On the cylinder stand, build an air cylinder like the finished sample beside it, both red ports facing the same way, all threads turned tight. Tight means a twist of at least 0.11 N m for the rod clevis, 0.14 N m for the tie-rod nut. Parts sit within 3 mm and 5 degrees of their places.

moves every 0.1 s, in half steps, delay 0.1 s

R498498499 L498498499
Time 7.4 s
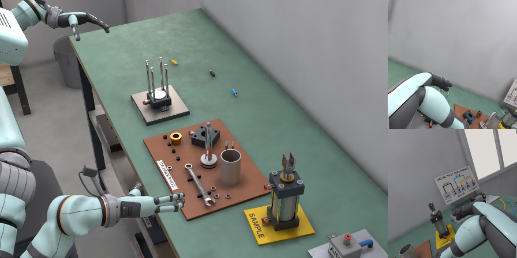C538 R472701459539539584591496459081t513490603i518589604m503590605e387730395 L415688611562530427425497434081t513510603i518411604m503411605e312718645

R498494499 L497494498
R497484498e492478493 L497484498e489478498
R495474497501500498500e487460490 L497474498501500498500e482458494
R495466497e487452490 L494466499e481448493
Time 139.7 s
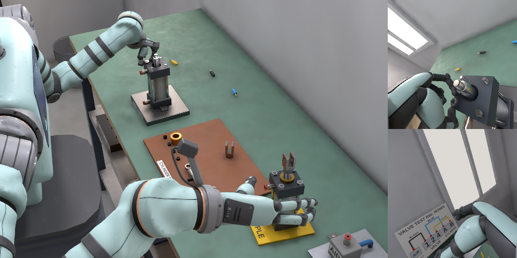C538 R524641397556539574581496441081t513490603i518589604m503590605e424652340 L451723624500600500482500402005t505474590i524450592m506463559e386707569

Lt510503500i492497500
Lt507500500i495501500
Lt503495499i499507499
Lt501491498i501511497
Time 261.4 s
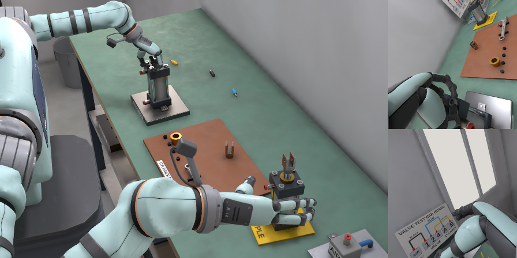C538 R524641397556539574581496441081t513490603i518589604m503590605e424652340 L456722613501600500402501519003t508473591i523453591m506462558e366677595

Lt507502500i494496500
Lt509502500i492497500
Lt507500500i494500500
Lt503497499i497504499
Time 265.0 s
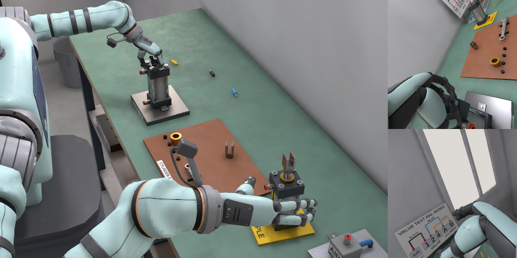C538 R524641397556539574581496441081t513490603i518589604m503590605e424652340 L457722613501600500402501519002t510472591i519453591m506462558e366677595

Lt496502499i505497499
Lt499502500i502496500
Lt503502500i497496500
Lt507502500i493497500
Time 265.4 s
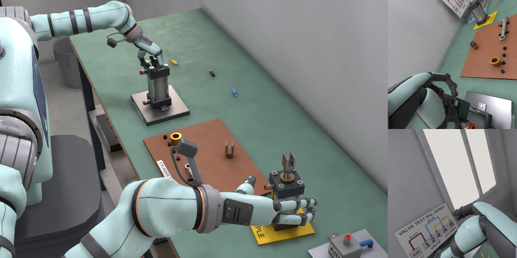C538 R524641397556539574581496441081t513490603i518589604m503590605e424652340 L457723613500600500402501519005t506474590i524451591m506462558e366677595

Lt509502500i492498500
Lt507500500i495500500
Lt503497499i498505499
Lt501492498i501509498
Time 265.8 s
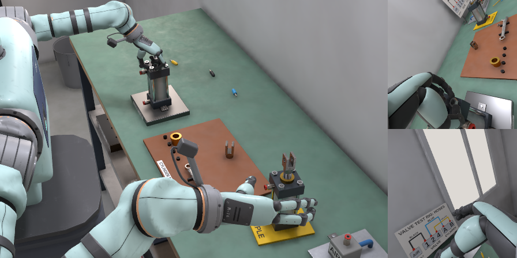C538 R524641397556539574581496441081t513490603i518589604m503590605e424652340 L457722613500600500402501519009t514476590i517448591m506462558e366677595

Lt500490497i501510497
Lt498491498
Lt498492497
Li502509496
Lt498491496
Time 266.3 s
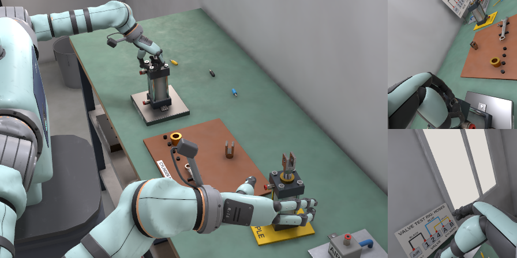C538 R524641397556539574581496441081t513490603i518589604m503590605e424652340 L457722613501600500402501519005t515474591i515451591m506462558e366677595

hold
Lt498490496i502509495
hold
Lt500490497i501509496
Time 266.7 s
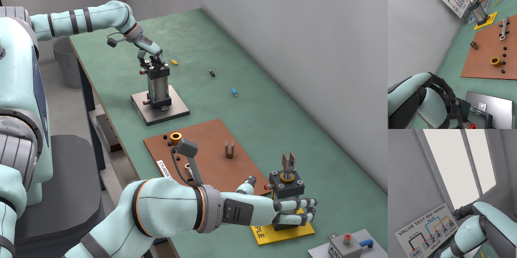C538 R524641397556539574581496441081t513490603i518589604m503590605e424652340 L457722613501600500402501519004t512473591i517451592m506462558e366677595

hold
Lt498501500i503499500
Lt497503500i504497500
Lt498503500i503496500
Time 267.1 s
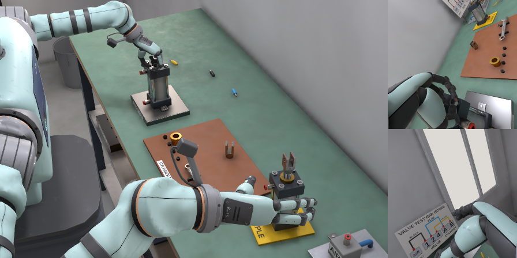C538 R524641397556539574581496441081t513490603i518589604m503590605e424652340 L457722613501600500402501519000t508471591i520454591m506462558e366677595

Lt502503500i500496500
Lt506503500i495496500
Lt509502500i492497500
Li493499500
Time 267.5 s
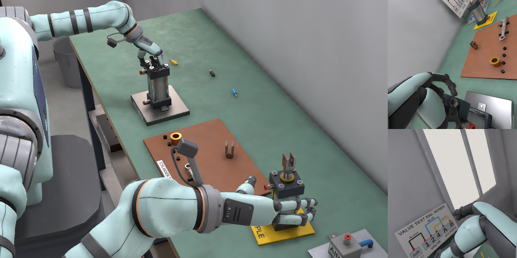C538 R524641397556539574581496441081t513490603i518589604m503590605e424652340 L457722613500600500402501519007t509475591i522449591m506462558e366677595

Lt505498499i497503499
Lt502494498i500508498
Lt501490497i502510496
Lt498491498i501509497
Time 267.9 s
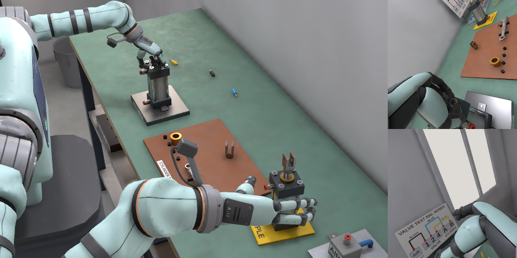C538 R524641397556539574581496441081t513490603i518589604m503590605e424652340 L457722613500600500402501519006t516474590i516450591m506462558e366677595

hold
hold
Lt498492497i502508496
hold
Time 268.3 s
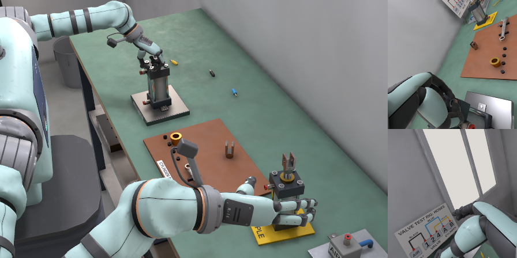C538 R524641397556539574581496441081t513490603i518589604m503590605e424652340 L457722613501600500402501519004t514473591i515452592m506462558e366677595

Lt498491496
Li502509495
hold
Lt500491497i500509496
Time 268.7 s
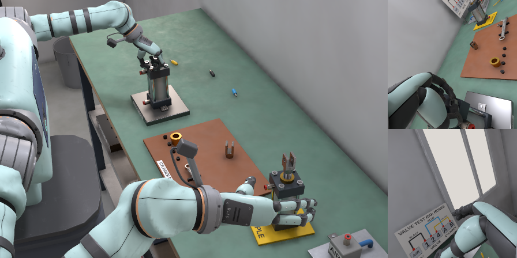C538 R524641397556539574581496441081t513490603i518589604m503590605e424652340 L457722613501600500402501519003t511472591i518452591m506462558e366677595

Lt498500500i501501500
Lt497502500i503498500
Lt497502499i504497499
Lt500502499i501496499
